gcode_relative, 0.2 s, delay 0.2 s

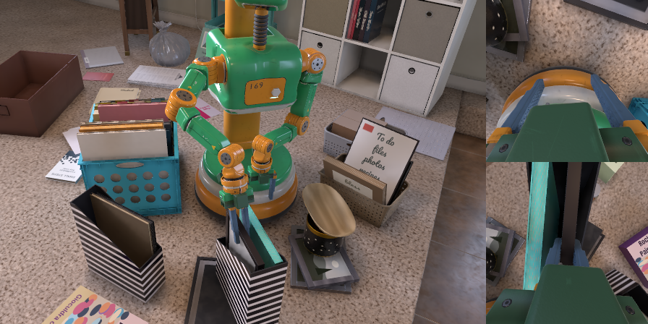R 517 -188 332, 38 4 -92, 9 -100 -1, 18. L 226 -31 183, 0 0 -100, 0 -100 0, 80. Camera 1236 -441 1159, -76 26 -60, 29 95 4

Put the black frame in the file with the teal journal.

T1 G91 G1 X0.0 Y0.0 Z0.0 A0.0 B0.0 C0.0 S32.8
